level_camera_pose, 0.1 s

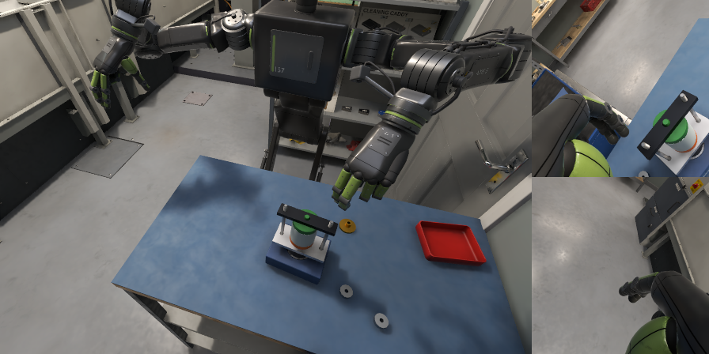R -370 368 631, 1 100 1, -68 1 -73, 96, tips 15 -12 123, 24 105 124, 6 106 125, -10 40 66, -21 39 60. L 170 368 304, 0 100 1, 68 -1 73, 45, tips 15 -17 124, 24 -76 125, 6 -77 125, -10 -40 66, -21 -39 59. Base. Camera 639, 2 74 67, 100 -2 0
R408592408501600501432501427096t500500500i500500500m500500500r500500500l500500500 L542592326500600501568499573045t500500500i500500500m500500500r500500500l500500500 B500500500

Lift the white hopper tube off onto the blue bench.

Ri499500500l500499501 L542592326500600500568500573045l501500500 B500507566
